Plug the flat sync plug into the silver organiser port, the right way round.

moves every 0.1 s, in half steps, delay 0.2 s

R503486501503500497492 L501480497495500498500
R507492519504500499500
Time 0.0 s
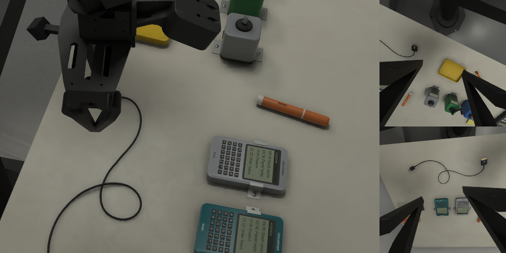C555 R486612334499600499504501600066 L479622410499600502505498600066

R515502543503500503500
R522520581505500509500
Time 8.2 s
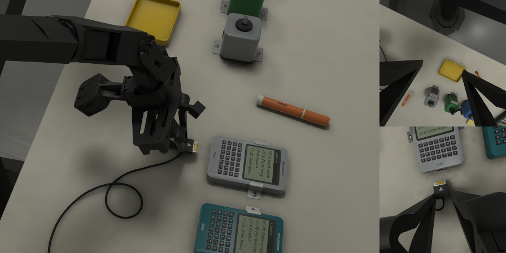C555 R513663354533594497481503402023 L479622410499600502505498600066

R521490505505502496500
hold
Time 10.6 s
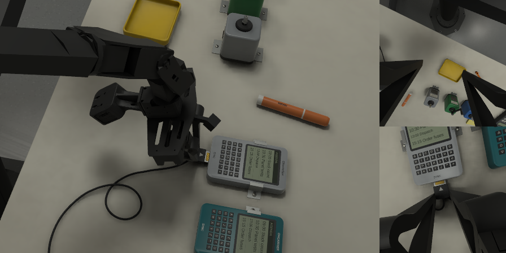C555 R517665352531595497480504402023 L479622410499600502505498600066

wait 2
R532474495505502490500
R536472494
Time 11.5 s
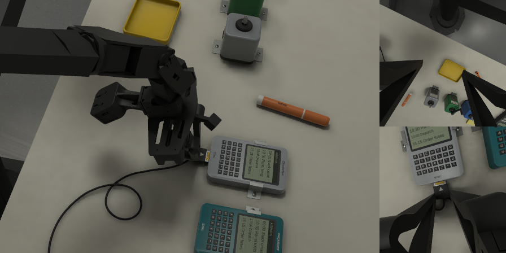C555 R517665352531595497479504402023 L479622410499600502505498600066

R548466485506504487500
R557466476506506485500
R563464461506508485500
R567464455
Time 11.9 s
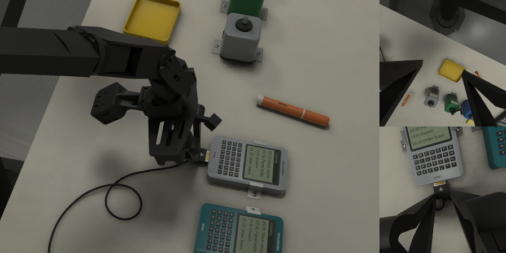C555 R517665352531595497479504402023 L479622410499600502505498600066

R568462453504508486500
R568462453
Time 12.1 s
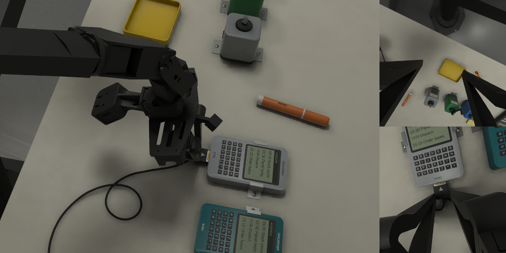C555 R518665352532595498479505402023 L479622410499600502505498600066

R569462455
hold
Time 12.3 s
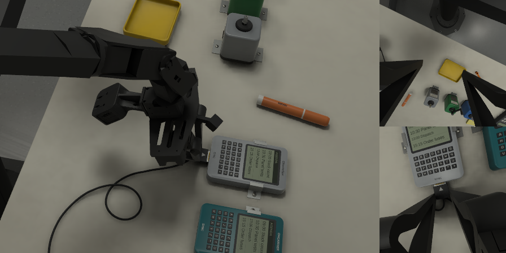C555 R518665352532595498479505402023 L479622410499600502505498600066

hold
R571460454506508485500
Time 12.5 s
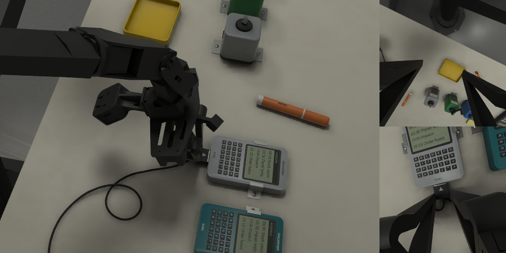C555 R518665352532595498479505402023 L479622410499600502505498600066

R575458453505508483500
R577456452
R578454452507508483500
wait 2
R578454452
hold
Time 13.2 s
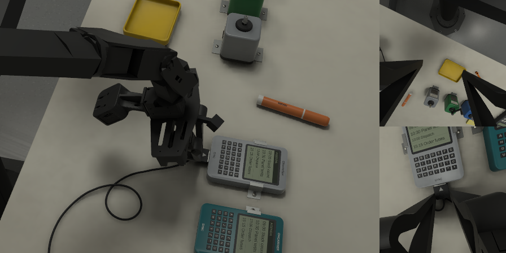C555 R518665352532595498479505402023 L479622410499600502505498600066

hold
R577454454
R578454456
R580452455506508481500
R580450455
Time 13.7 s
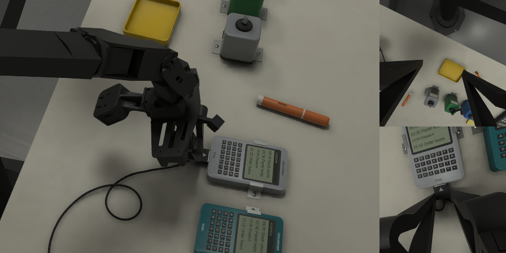C555 R518665352532595498479505402023 L479622410499600502505498600066

R580450455508508480500
hold
hold
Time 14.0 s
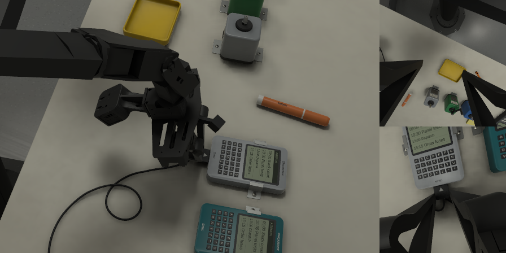C555 R519665352532595498479505402023 L479622410499600502505498600066

R578450456506508481500
hold
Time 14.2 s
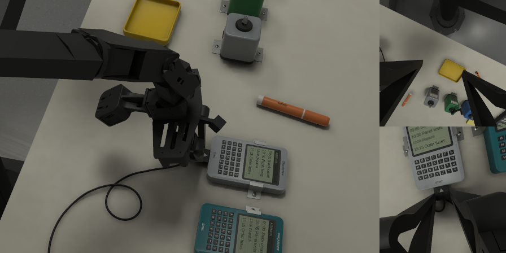C555 R519665352532595499479506402023 L479622410499600502505498600066

hold
R558460467504506486500
R540468480503504490500
R523468494504502492500
R510468509504500494500
R505468513504498494500
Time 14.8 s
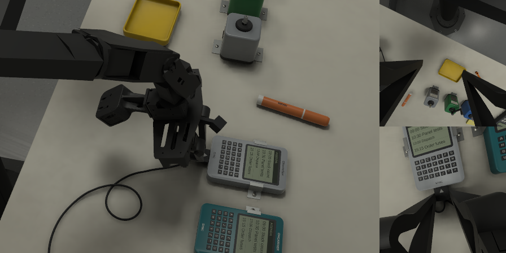C555 R519665352532595499479506402023 L479622410499600502505498600066

R503468516
R506468511
R509470507
R509470507504500494500
hold
hold
R509470507504500494519
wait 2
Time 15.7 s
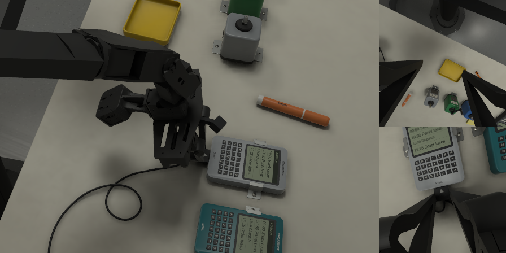C555 R519665352532595499479506402023 L479622410499600502505498600066

hold
hold
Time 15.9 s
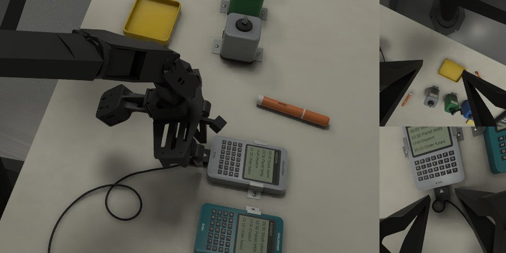C555 R519665352532595499479506402042 L479622410499600502505498600066

hold
R502454506
R492434507
R478404510
R467380514
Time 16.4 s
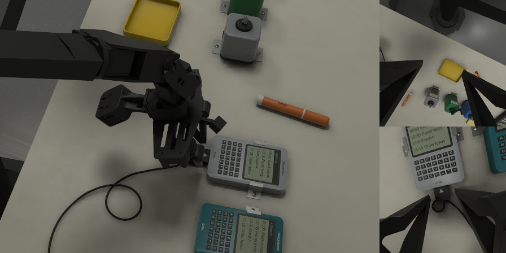C555 R518664352532595498479506402042 L479622410499600502505498600066

R459376516
R458382514
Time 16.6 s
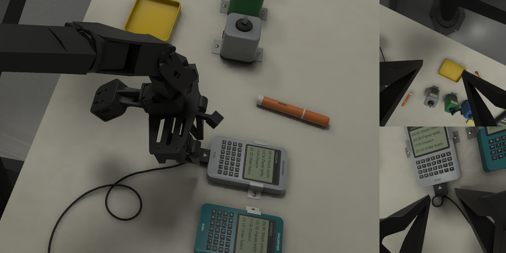C555 R516658352532595498479506402042 L479622410499600502505498600066

R464400512
R474418509
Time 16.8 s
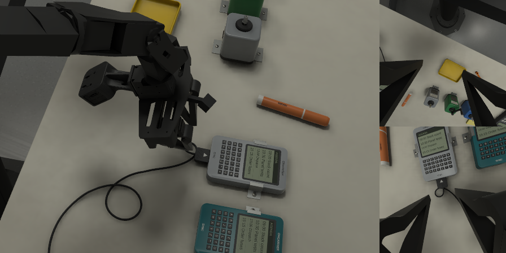C555 R512651353533595499479506402042 L479622410499600502505498600066

R484438508
hold
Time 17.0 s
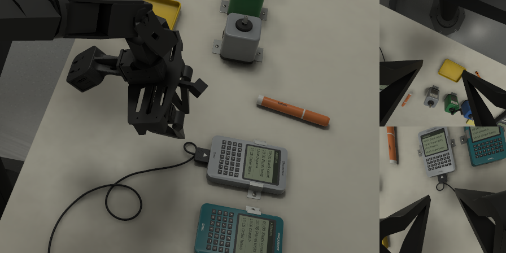C555 R510646353533594499479506402042 L479622410499600502505498600066

hold
hold
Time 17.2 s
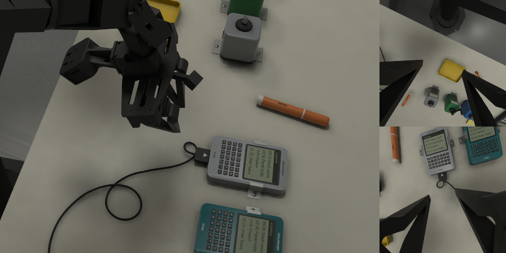C555 R509644354533595499479506402042 L479622410499600502505498600066

hold
hold
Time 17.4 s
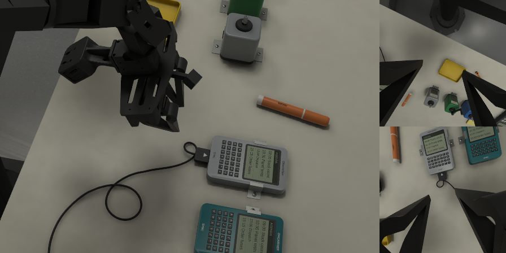C555 R508644354533595499479506402042 L479622410499600502505498600066

hold
hold
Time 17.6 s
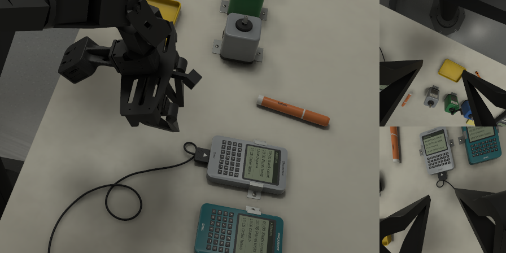C555 R508644354533595499479506402042 L479622410499600502505498600066

hold
hold
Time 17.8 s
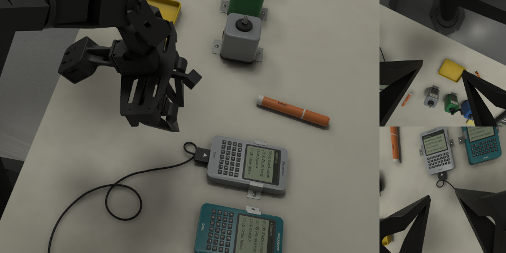C555 R508644354533595499479506402042 L479622410499600502505498600066

hold
hold
